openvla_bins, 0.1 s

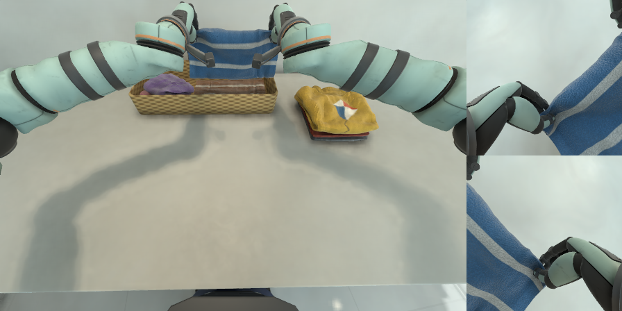R 104 -316 441, -3 -23 97, -3 -97 -24, 3, tips 16 35 102, 19 51 105, 4 50 105. L -101 -317 439, 4 -23 97, -4 97 23, 4, tips 15 -34 102, 17 -50 105, 3 -51 105. Base. Head 0 34. Camera 401, 0 -58 -81

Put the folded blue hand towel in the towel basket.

126 121 133 129 128 129 0 128 128 128 128 128 128 128 128 128 126 121 133 129 127 127 0 128 128 128 128 128 128 128 128 128 128 128 128 128 128
